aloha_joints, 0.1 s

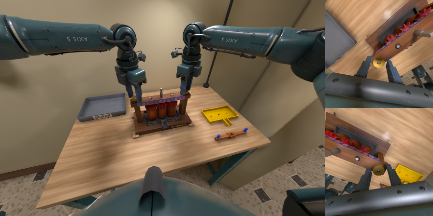R joints 110 28 -102 79 -72 91 1, 525 -138 174, 0 0 -100, 75 -66 0, 42. L joints 116 23 -107 87 -66 85 18, 485 84 175, 0 0 -100, -66 -75 0, 42. Torso joints 263. Base. Head -4 42. Camera 113 -6 438, 74 -5 -67, -7 -100 0
[2.022, 0.397, -1.876, 1.517, -1.152, 1.487, 0.312, 0.38, 1.921, 0.481, -1.784, 1.385, -1.258, 1.586, 0.021, 0.38, 0.263, 0.000, 0.000, 0.000, -0.066, 0.729]

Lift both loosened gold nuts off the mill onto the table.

[1.991, 0.411, -1.832, 1.520, -1.180, 1.508, -0.131, 0.38, 1.942, 0.475, -1.817, 1.385, -1.234, 1.566, 0.478, 0.38, 0.263, 0.000, 0.000, 0.000, -0.066, 0.729]
